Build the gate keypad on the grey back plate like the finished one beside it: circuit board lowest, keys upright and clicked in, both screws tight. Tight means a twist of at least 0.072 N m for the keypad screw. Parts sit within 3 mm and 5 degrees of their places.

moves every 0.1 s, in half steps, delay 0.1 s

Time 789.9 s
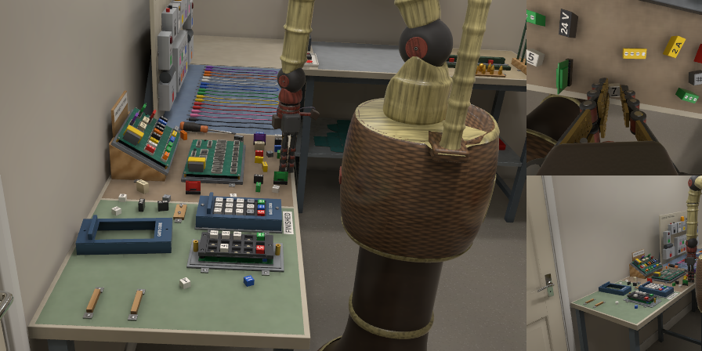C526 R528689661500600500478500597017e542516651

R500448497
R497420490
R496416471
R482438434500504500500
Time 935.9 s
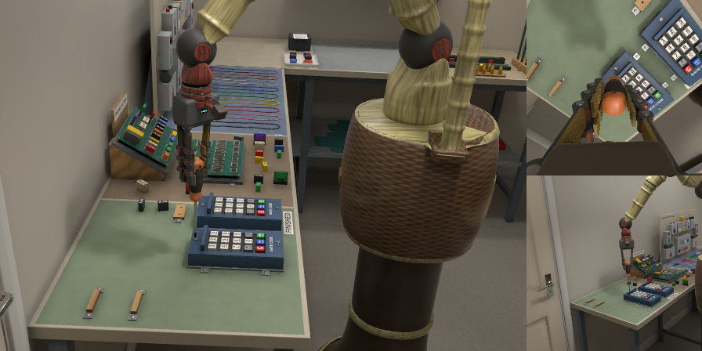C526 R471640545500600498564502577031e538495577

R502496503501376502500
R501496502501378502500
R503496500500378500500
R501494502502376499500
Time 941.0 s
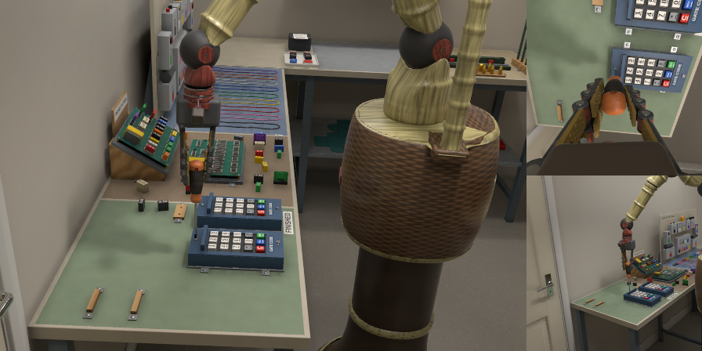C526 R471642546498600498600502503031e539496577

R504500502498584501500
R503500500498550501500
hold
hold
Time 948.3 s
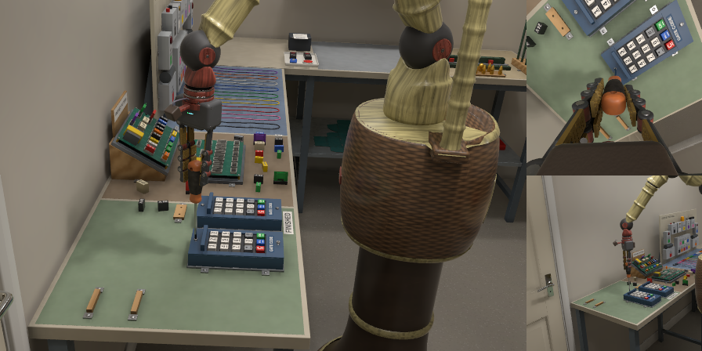C526 R471642546497600499584502446031e539497577

R502488503500448500500
R502490503500420500500
R502494503500396500500
R502496503500384500500
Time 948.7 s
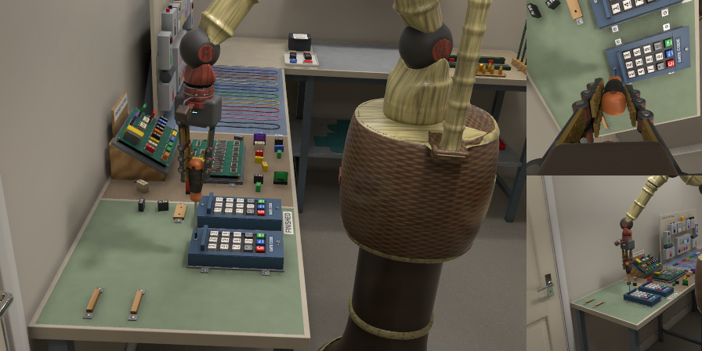C526 R471641546498600498599502484031e540496578

R501496502500378500500
R501496502500378500500
R501496502500378500500
R501496502500378500500
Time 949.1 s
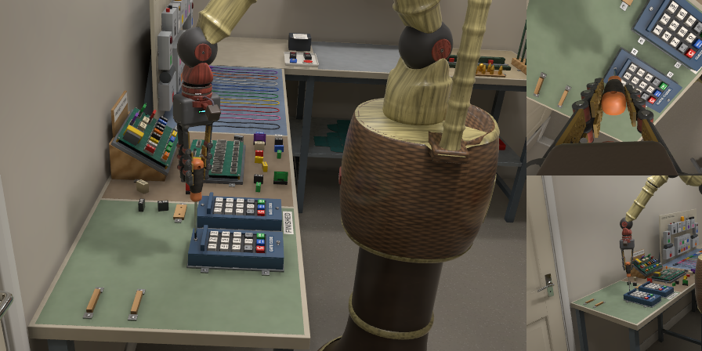C526 R471641546500600497578502562031e539496578

R501496502500378500500
R501494502500376500500
R502496503501376502500
R501496502501378502500
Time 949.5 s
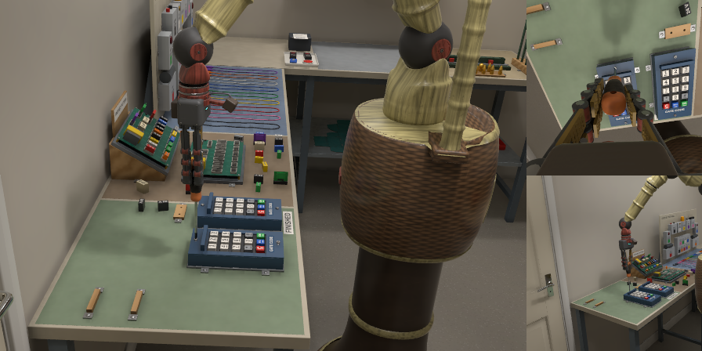C526 R471641546502600498505502600031e538497578

R503496500500378500500
R502496499502378499500
R503496500500376500500
R503496500500376500500
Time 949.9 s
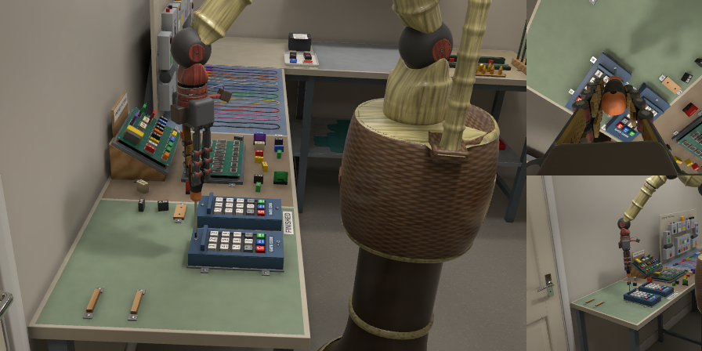C526 R470641545503600500429502570031e538498577

R504496502500378500500
R504496502501378502500
R504496502501378502500
R504496502500378500500
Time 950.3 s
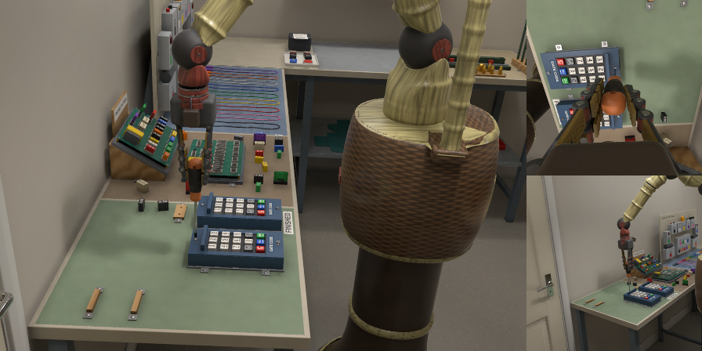C526 R471641545502600502400502493031e538498576

R506496501502384499500
R504496502500392500500
R504496502500410500500
R504496502500428500500
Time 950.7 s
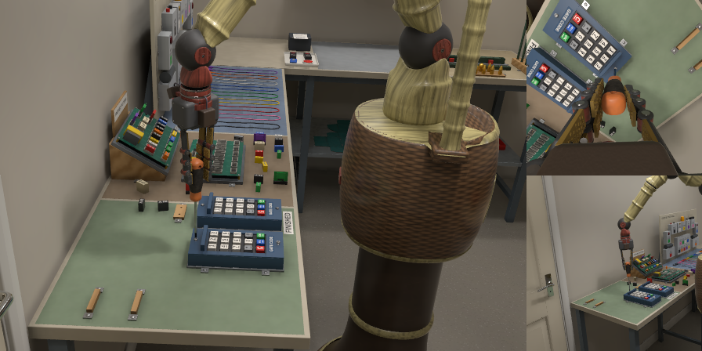C526 R471641545500600503434502425031e539498576

R503496500500458500500
hold
R501496502500498500500
Re488498494
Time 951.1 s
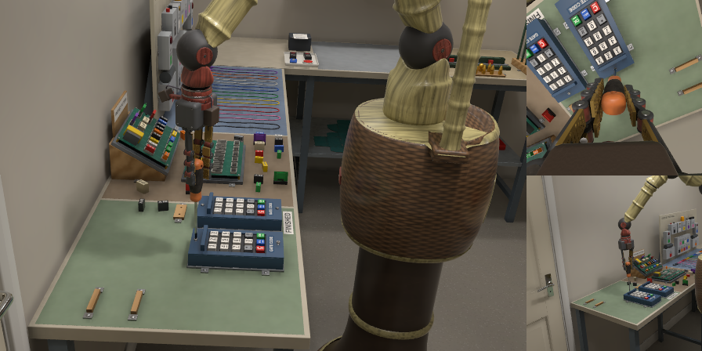C526 R471641545499600503455502411031e539498576

hold
hold
R504496502
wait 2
R504496502
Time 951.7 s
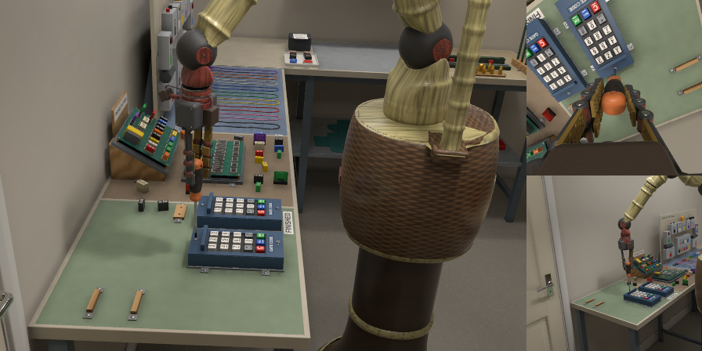C526 R471641545499600503455503411031e539497576

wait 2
R503500500
R503506500500504500500
R503506500500526500500
R502500503498556501500
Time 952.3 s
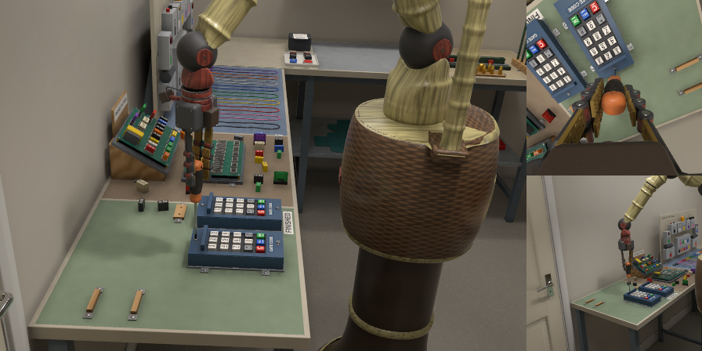C526 R471642545499600503453503412031e539498575

R502498503498588501500
R502500503498610501500
R501500502500622500500
R501500502500626500500
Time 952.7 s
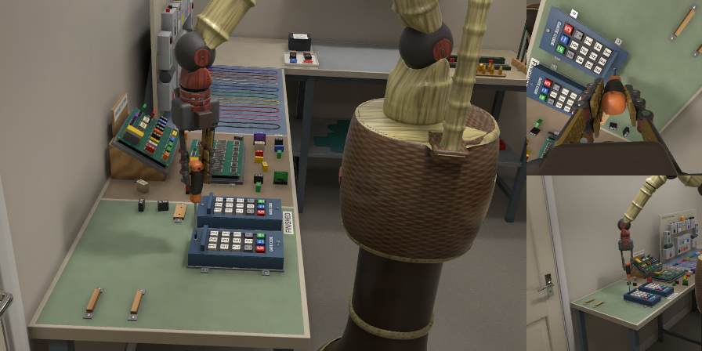C526 R471642545501600503410502456031e538498575

R502500503500626500500
R504500505498626501500
R504500505498626501500
R504500505498626501500
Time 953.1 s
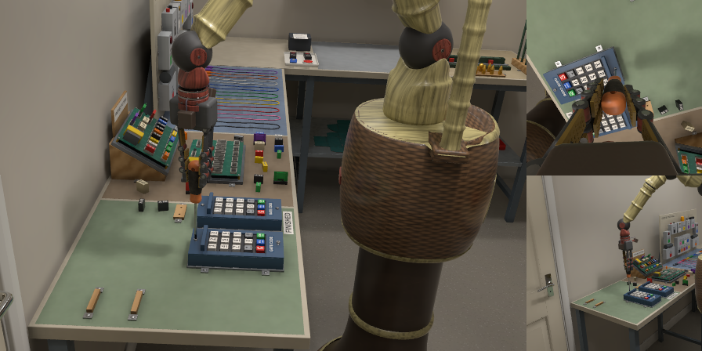C526 R471642545502600501408502540031e537499576

R502500503499626498500
R502500503499626498500
R504500502499626498500
R507500503498626501500
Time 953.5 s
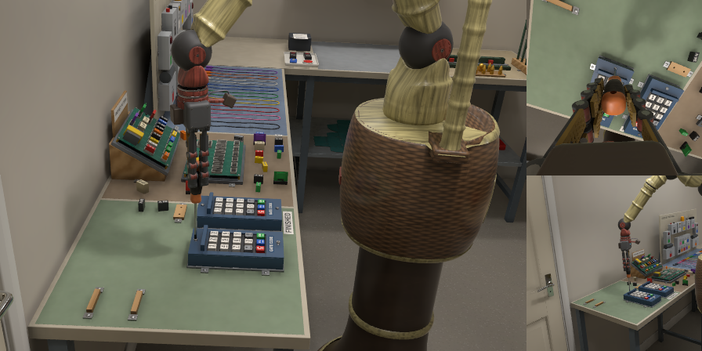C526 R470642545503600499471502596031e537499577

R507500503498626501500
R505500504498626501500
R504500502499626498500
R504500502499626498500
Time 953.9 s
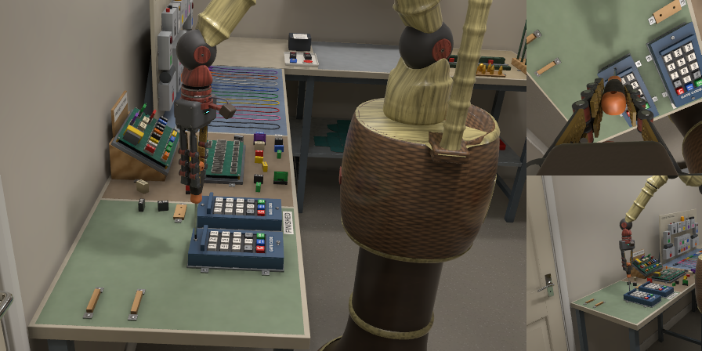C526 R471642546500600497555502584031e538498578

R506500501497626500500
R506500501498626501500
R506500501498622501500
R504500499497616500500
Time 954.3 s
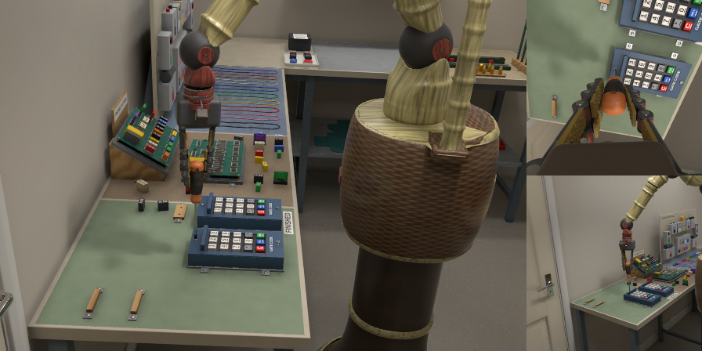C526 R471642546498600498599502512031e539497578

R503500500497602500500
R503500500497582500500
R503500500497548500500
R504500502498520501500
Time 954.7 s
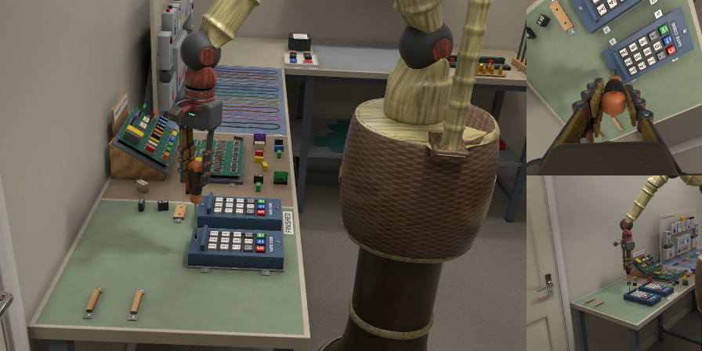C526 R471642545497600500586502450031e540497577

Re484502492
hold
hold
hold
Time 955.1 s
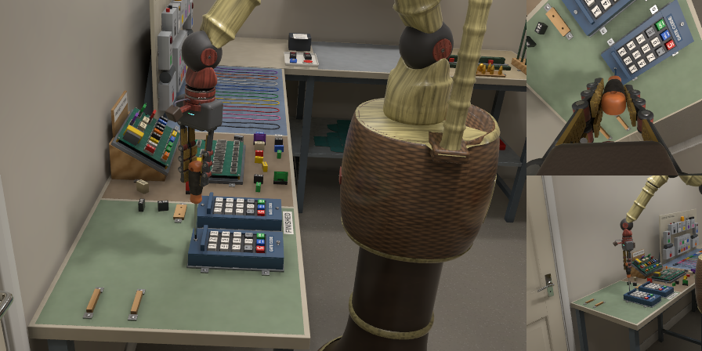C526 R471642545497600500584503446031e540497577

R504494502499492498500
R504488502499478498500
R504488502500448500500
R502490503500418500500
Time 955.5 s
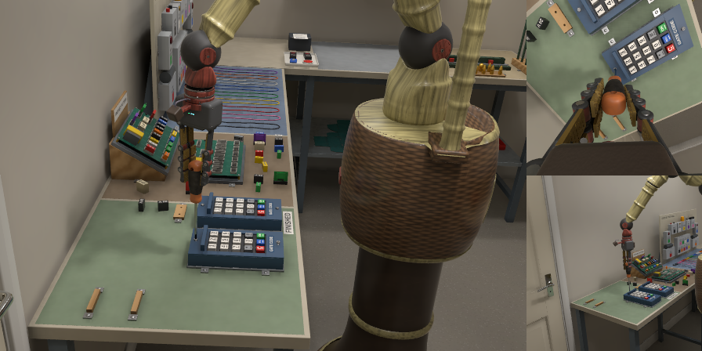C526 R471641545497600500589502454031e540496577

R502494503500394500500
R500494503500384500500
R500496503500380500500
R501496502500378500500
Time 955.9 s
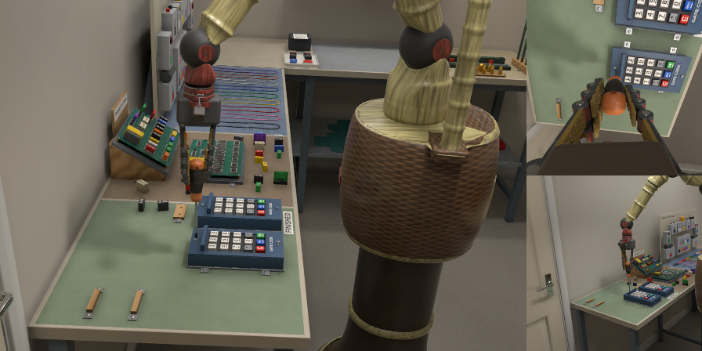C526 R471641545498600498597502525031e540496578

R502496503500378500500
R501496502500376500500
R501496502502376499500
R501496502502376499500
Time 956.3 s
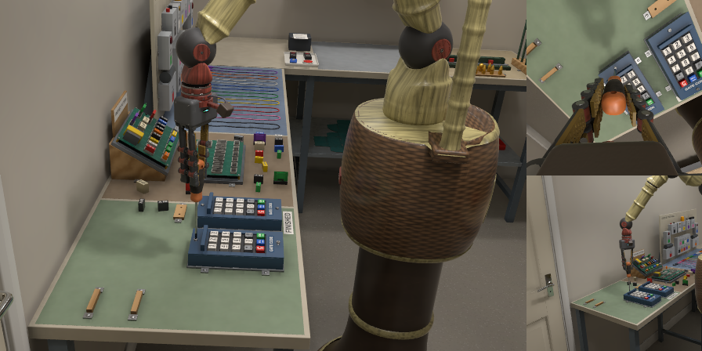C526 R471641546501600497545502589031e539497578

R503496500500378500500
R503496500500378500500
R503494500501378502500
R501494502501378502500
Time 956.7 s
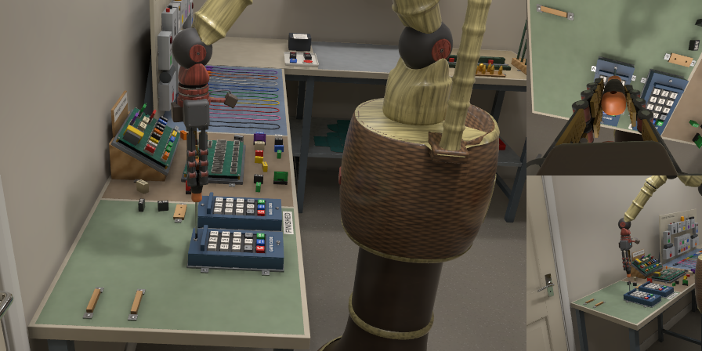C526 R471641545503600499463502593031e538498577

R503496500500378500500
R503496500500376500500
R504498502500376500500
R504496502500378500500
